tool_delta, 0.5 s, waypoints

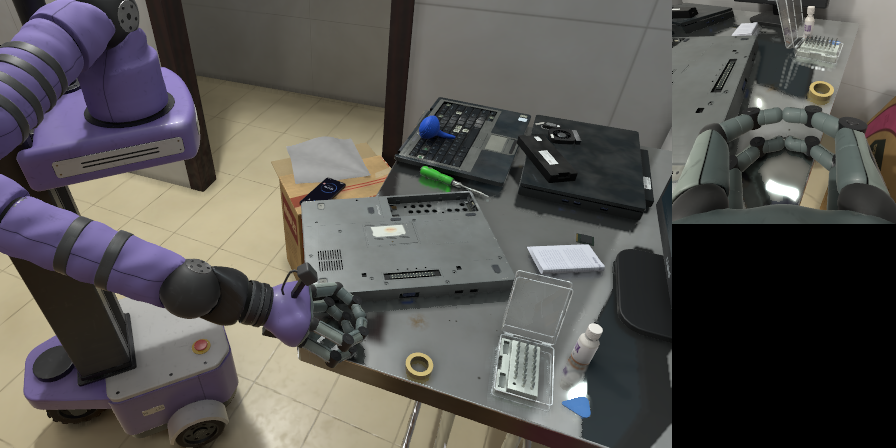R 33 581 454, 89 45 9, 10 0 -99, 0, tips 18 -8 130, 18 6 130, -18 8 131, -18 -7 131. Camera 1311, -1 64 77, 100 1 0

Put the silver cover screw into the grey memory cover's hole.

R509500496500500500501t500501499i500499500m500497498r500504497
